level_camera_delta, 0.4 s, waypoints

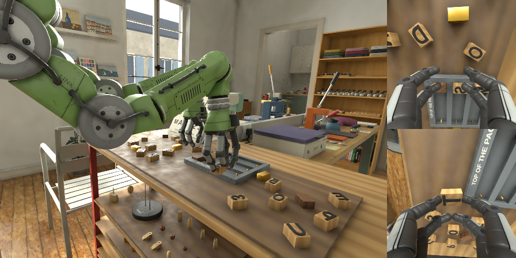R 90 211 552, 14 98 -11, 61 0 79, 34, tips 18 -24 147, 18 26 147, -18 8 141, -18 -8 141. L 14 215 795, 3 100 -3, 73 0 69, 44, tips 18 30 147, 18 -30 147, -18 -28 147, -18 28 147. Base. Camera 285, 1 20 98, 100 -3 0

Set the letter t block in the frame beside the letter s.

R509497620500512499485t500515495i500479493m500500500r500500500 L447499651492501494499t500500500i500500500m500500500r500500500 B500500500
